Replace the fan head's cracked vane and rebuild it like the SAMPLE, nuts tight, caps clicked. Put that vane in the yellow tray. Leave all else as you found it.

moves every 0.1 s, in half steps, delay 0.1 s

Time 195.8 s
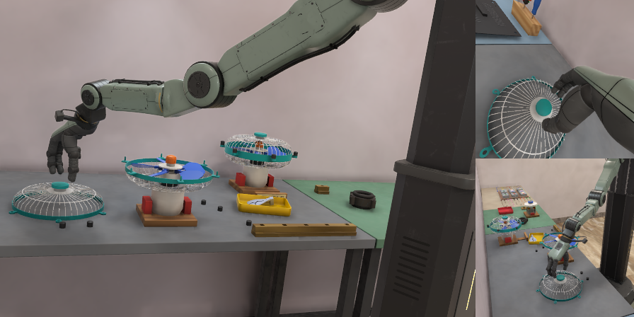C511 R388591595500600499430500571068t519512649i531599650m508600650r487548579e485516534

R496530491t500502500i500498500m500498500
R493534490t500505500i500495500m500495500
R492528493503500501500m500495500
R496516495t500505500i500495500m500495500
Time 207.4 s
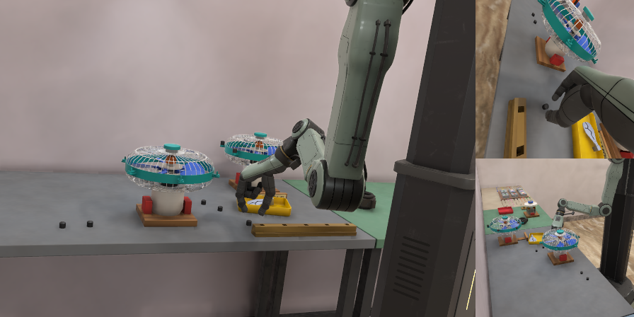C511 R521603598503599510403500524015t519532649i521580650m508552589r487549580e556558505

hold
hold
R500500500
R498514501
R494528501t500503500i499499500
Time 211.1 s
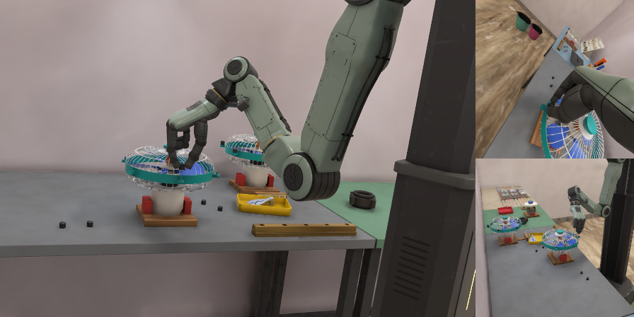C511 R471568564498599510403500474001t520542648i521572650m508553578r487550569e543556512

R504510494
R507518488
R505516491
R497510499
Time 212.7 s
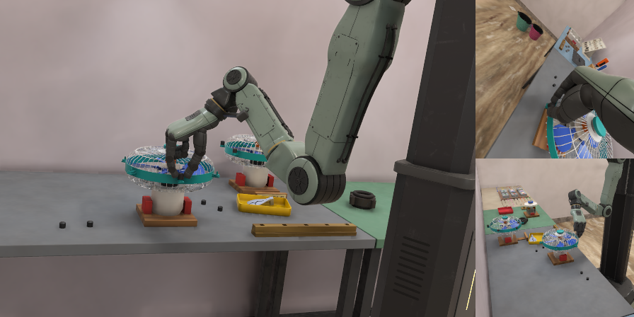C511 R471573562497599510404500473003t519541649i521573650m508553578r487550569e545557508

Rt501499500
R500498500t500494500i499505500m500500501r500500501
R500494500t500492500i499507500m500501504r500499505
R502478504500502500500m500501505r500499507
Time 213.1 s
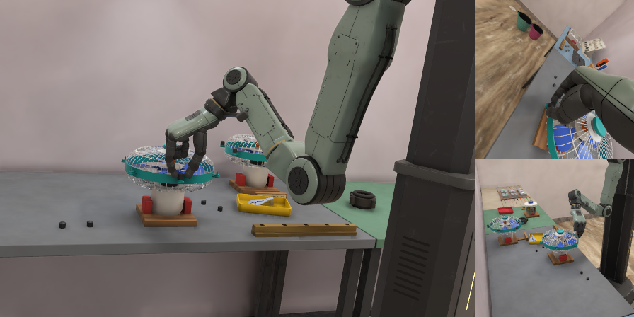C511 R471573562497599510404500473006t520539649i521575650m508554578r487550569e545557508

R503460510498506501500t500496500m500499508r500498507
R506444535498510501500r500499506
R510436562498514501500m500500503
R515442582497518499500m499500503
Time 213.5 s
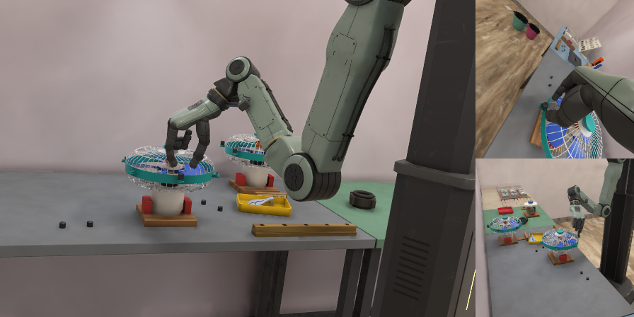C511 R472565566497599510403499478015t520532649i520581650m508553586r487548577e542556513

R518456593497520499500r500500501
R519472600497522499500
R520484601498522501500m500500501
R521498603498522501500m500500501
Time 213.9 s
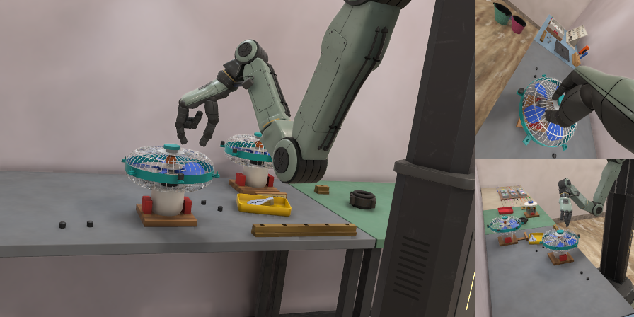C511 R476555586498600508400499492016t520532649i521581650m508553589r487548580e538550528

R521512603497522499500
R517528600498524501500
R518542598500524500500
R518554589500524500500
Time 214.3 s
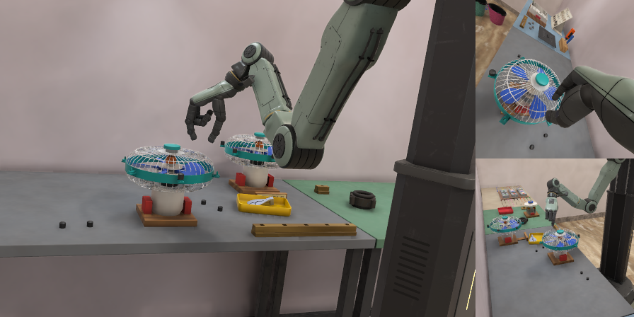C511 R480557608499600505400498510016t520532649i521581650m508552589r487548580e538545540

R515564582500524500500
R513578574500524500500
R512586561500522500500
R510594548500522500500
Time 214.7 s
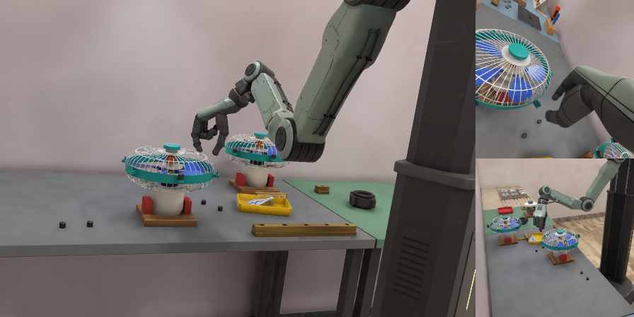C511 R484571627500600502404499527016t520532649i521581650m508552589r487548580e539542545

R507598539500522500500
R504600527500518500500
R502594517503516501500
R500574509503512501500
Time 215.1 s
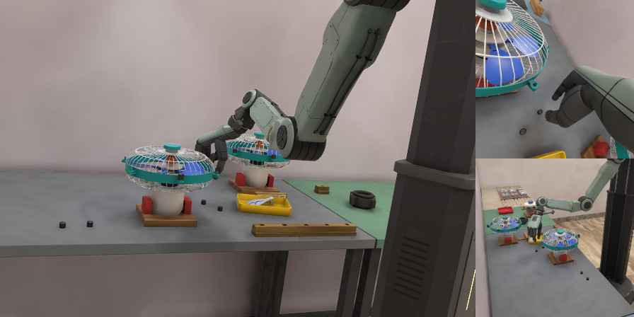C511 R486589636500600500409500541016t520532649i521581650m508552589r487548580e540542546

R500550500502508499500
R498526496
R498510496
hold
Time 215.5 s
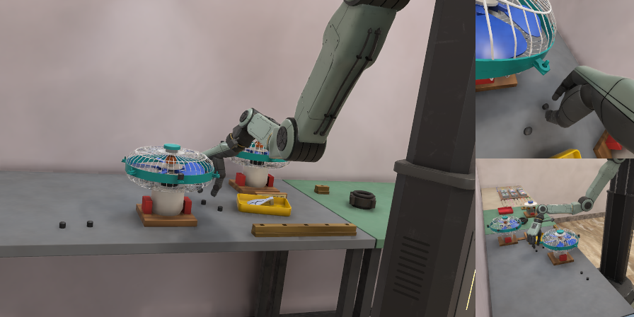C511 R486604637500600500412500548016t520532649i521581650m508552589r487548580e540542545

hold
hold
hold
R499500498
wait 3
R497514499
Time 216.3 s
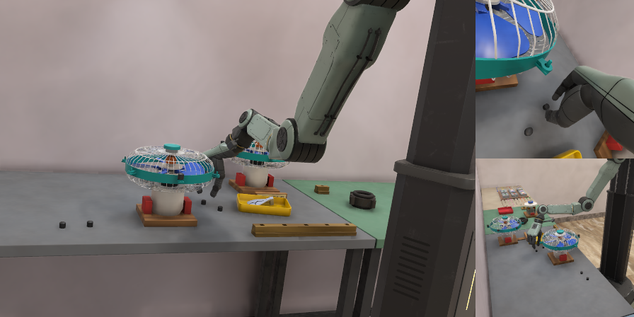C511 R486604637500600501412500548016t520532649i521581650m508552589r487548580e540543545

R495530498t500501500i500499500
R493534499t500505500i500496500
R494528501
Ri500496500
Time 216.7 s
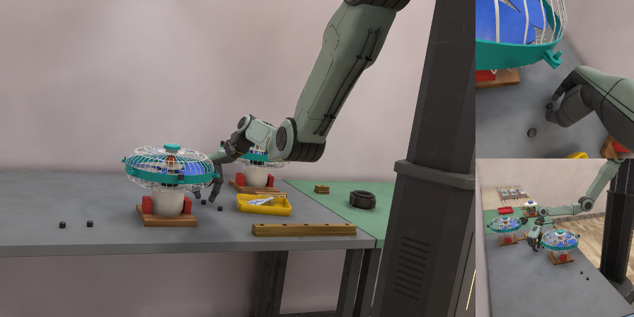C511 R485609637500600500412500548014t520533649i521580650m508552589r487548580e540542545

R500504500t499504500i500495500
hold
Rt500504500i501495500
Rt500504500i500495500
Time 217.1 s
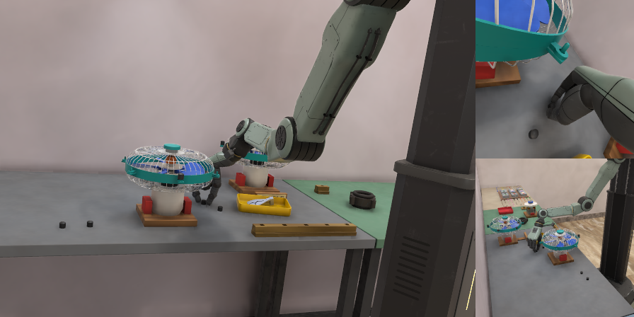C511 R485611637500600501412500548007t519538649i521576650m508552589r487548580e539542546

Rt500504500i500495500
Rt501500500i500499500
Rt501504498i501496498m500500499r500500499
R500498500t501506498i501493498m500500496r500500496
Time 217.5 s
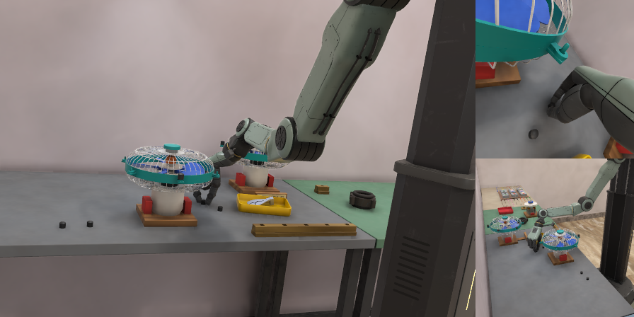C511 R485611637500600501412500548003t519541649i521572651m508553589r487548580e539542546

R493486503500496500500i501494498
R482468509500488500500t500506499i501494499m500500496r500500496
R467452514500480500500m500500496r500500497
R454442515500474500500r500500497
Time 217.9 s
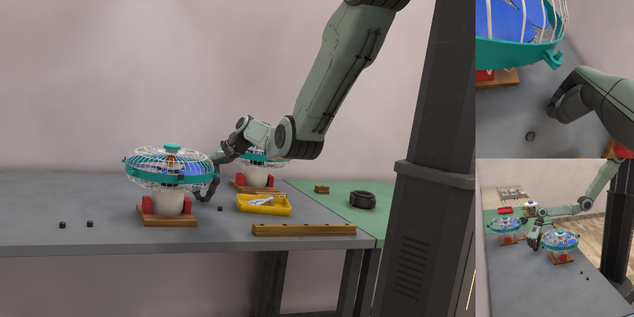C511 R483607638500600501410500544002t520541648i521571650m508553586r487548576e539541547

R446436513498470501500m500500496r500500497
R444434509498468501500m500500496r500501497
R445434502500466500500
R448436494500466500500m500501497r500501498
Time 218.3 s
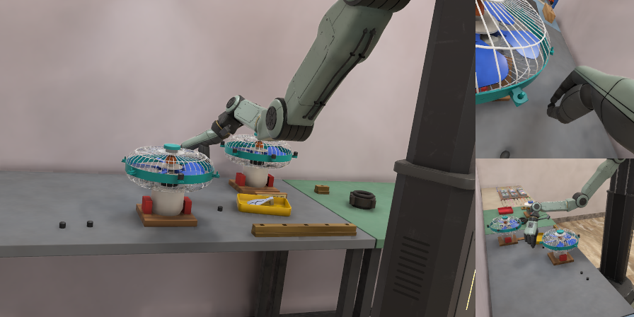C511 R472594641500600500403500523002t519541649i522571650m508553581r487549572e532531558

R448438485498468501500
R449438478498468501500t501506498r500502498
R450438471500466500500
R452440465500468500500
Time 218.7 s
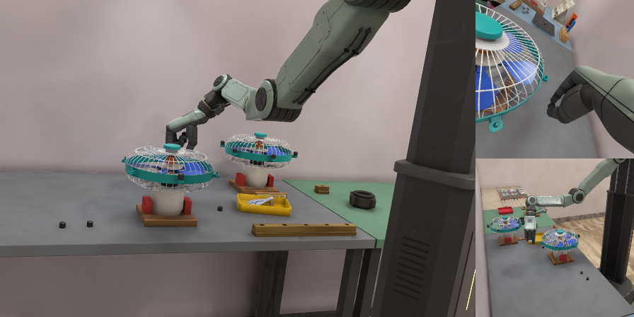C511 R460580638500600500400500498002t519541649i522571651m508554578r487550570e525522565

R456448459498472501500
R467462458498478501500
R478480468500486500500
R488496479500492500500
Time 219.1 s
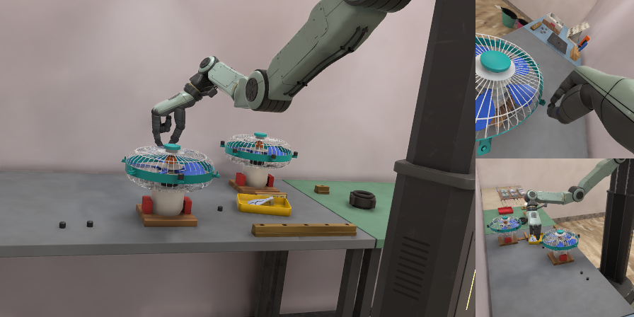C511 R451569629500600501403500476002t519541648i522571651m508554578r487551569e519518565

R496502491497496499500
hold
hold
R500500500
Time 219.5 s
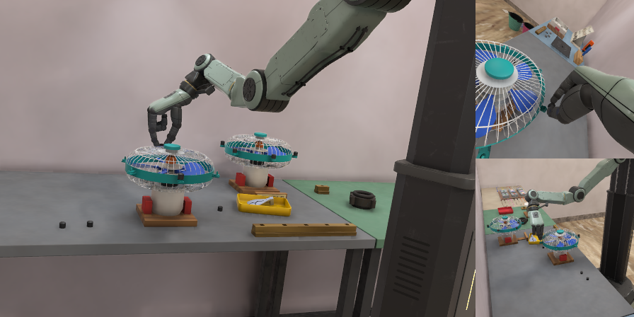C511 R449568626500600500404500472002t519541648i522571651m508554578r487551569e518518564

R501500497501500502500
R508506494498500505500
R514514491496500506500
R508514494
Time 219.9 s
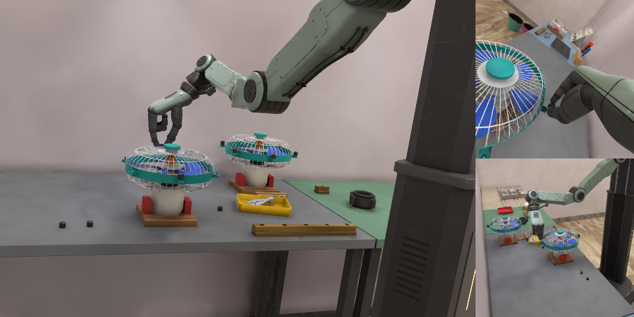C511 R449568626499600500404499472002t519541648i522571651m508554578r487551569e519519564

R499510498
R494508501
R494508501
R498510501
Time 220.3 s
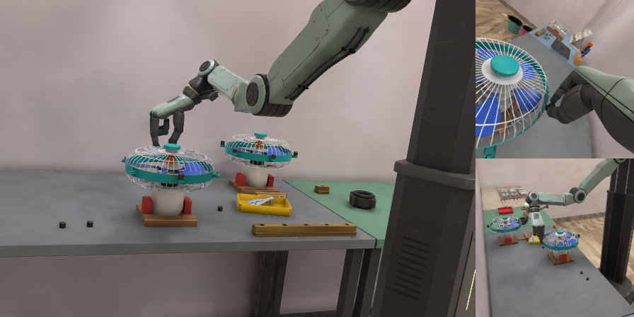C511 R450571625497600498404497473002t519541648i522571651m508554578r487551569e520520563

R502512499
hold
R500502500
hold
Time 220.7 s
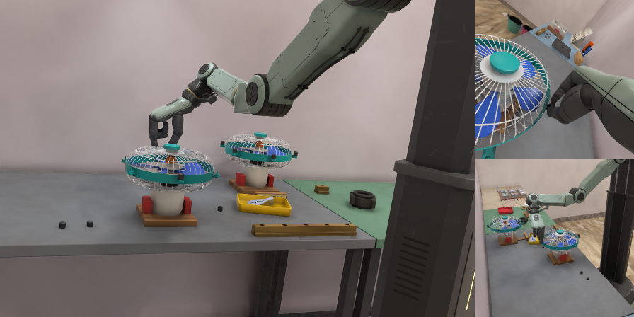C511 R450573625497600498404497472002t519542648i522571651m508554578r487551569e519520563

hold
R500500500500498500500t501504499i500495498
Rt500501500i500498500
Rt500499500i500501500
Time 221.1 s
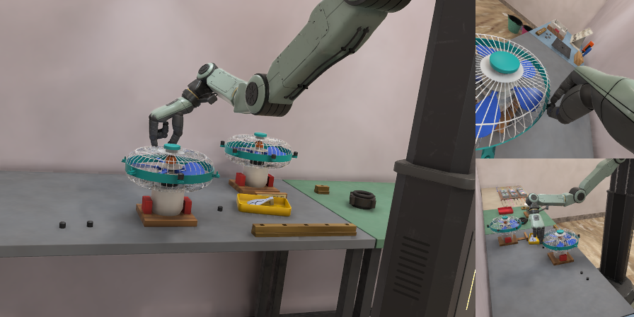C511 R450573625497600499404497472002t519541648i522571651m508554578r487551569e519520564

R500498500
Rt500499500i500501500
Rt500499500i500501500
Rt500497500i499503500
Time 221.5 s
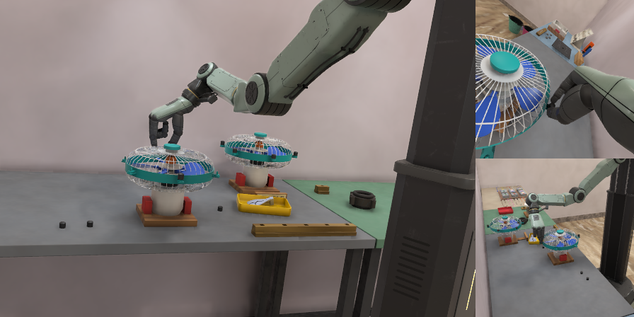C511 R450573625497600499404497472004t519540648i522573651m508554578r487551569e519520564

R500496500t500493500i499507500m500500502r500499503
R502484499500502500500t501493500i499508499r500499506
R506470499500506500500m500497506r500497508
R524458499500514500500i499502500m500499504r500498507
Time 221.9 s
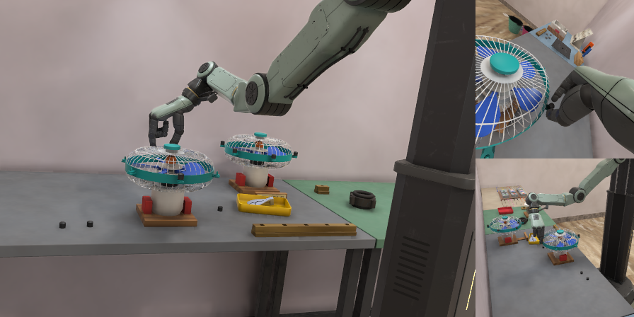C511 R450572625497600498404497472011t519535649i521577651m508554579r487551570e519520563

R542452500500522500500t500499500r500499505
R564460498500528500500m500500503
R580474500499532498500m500500503
R582498500499534498500r500500501
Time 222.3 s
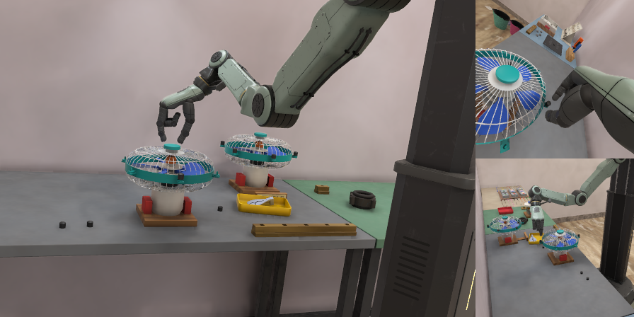C511 R459562625496600500401496487016t520532648i520581651m508552584r487549579e526528559

R578520500499534498500m500500503
R572538501499534498500m500500503
R564548500498534496500
R557554499499534498500m500501502
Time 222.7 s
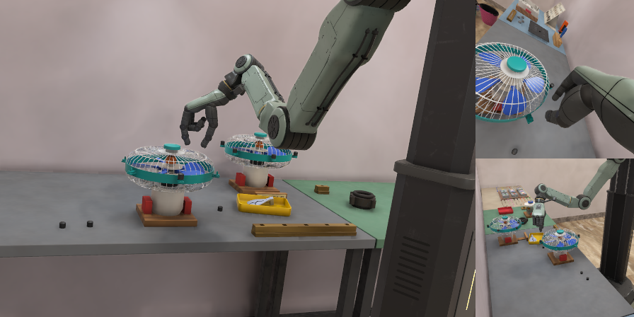C511 R476565626497600500401497514015t520532649i520581651m508552587r487549580e536538550

R551560500499534498500
R547564500499534498500
R545568501501534497500
R542572500501532497500
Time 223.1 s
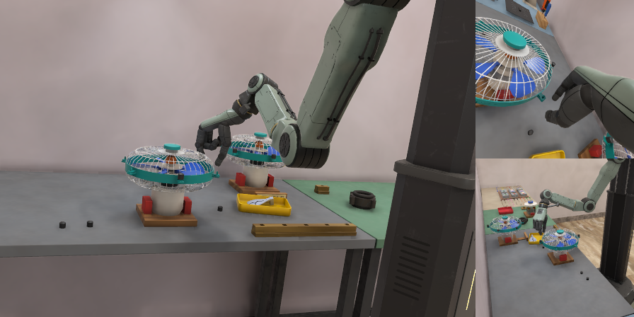C511 R487576625498600500407498536016t520532649i520581651m508553589r487549580e542546540

R539574499501532497500
R535576499501532497500
R529572500502528499500
R518556500502520499500
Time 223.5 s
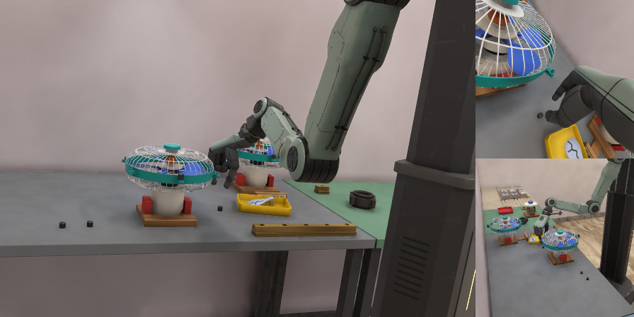C511 R496592625499600500419500559016t520532648i520581651m508553589r487549580e546551529

R509538500502512499500
R504518500
hold
hold
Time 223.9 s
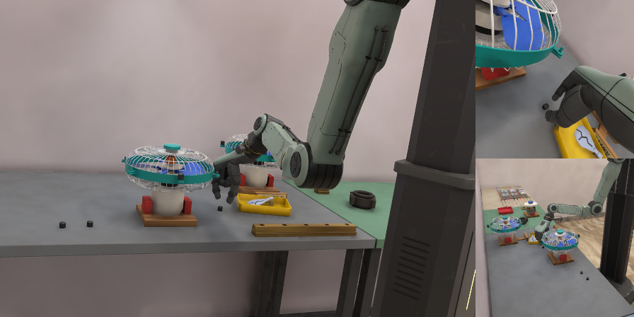C511 R500604626500600500428500569016t520532649i520581651m508553589r487549580e548553525

R499500498
R497502499
R496514500
R494528501t500501500i501496499
R493534499t500504500i501493500
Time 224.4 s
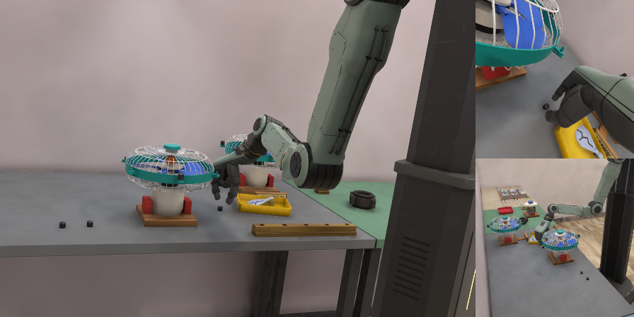C511 R500604625500600501428499569016t520532649i520581650m508553589r487549580e547553525

R493528499
R496516500t499504500i500495500
Rt500504500i501494500
Ri501494500
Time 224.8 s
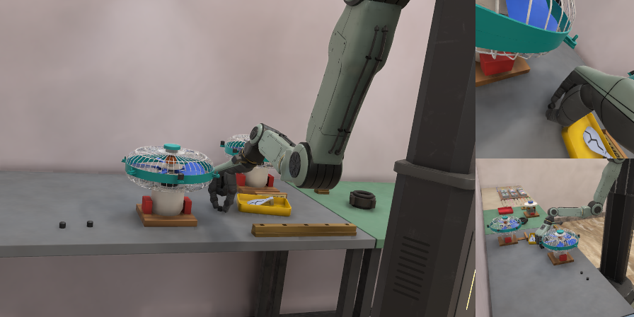C511 R498611626500600500428500569009t520536649i521574650m508553589r487549580e547553525

Rt500504500i501494500
Rt500501500
Rt500503499i500496498m500500499r500500499
Rt501506498i501494497m500500496r500500496
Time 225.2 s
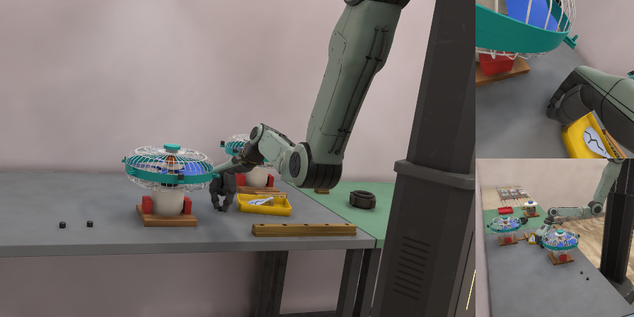C511 R498611626500600501428499569004t519538649i522569651m508553589r487549580e547553525

Rt501507498
R500498500t501508498i501494498m500500496r500500496
R499482498m500500496r500500497
R497462499m500500496r500500497
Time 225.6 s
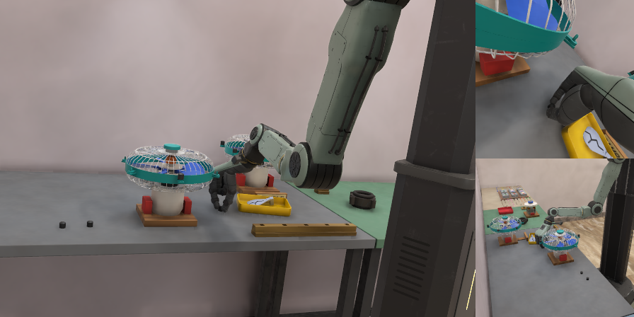C511 R498611625500600501428499569003t520539648i522568650m508553585r487549576e547553525

R495438498t501506499m500500496r500500497
R491420495m500500496r500501497
R486412494
R483408493499502498500
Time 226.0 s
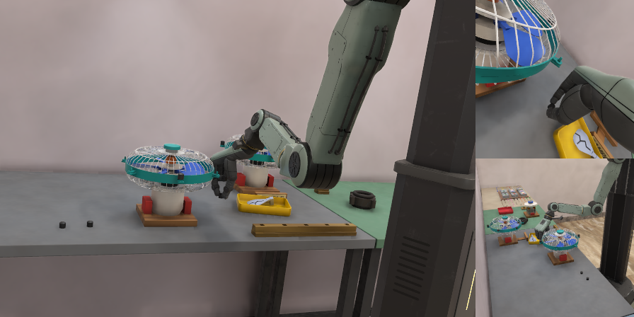C511 R497600625500600501428499569003t520539648i522569650m508553581r487549572e547553525

R480408490m500500498r500501498
R477410489498504501500
R472414487498504501500
R468424484497504499500
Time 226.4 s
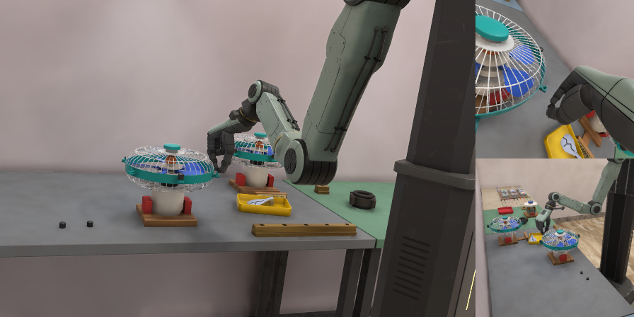C511 R493578623500600501429499570003t519539649i522569650m508553578r487550570e544551528

R468448484
R472474487500502500500
R480500490
R488514494
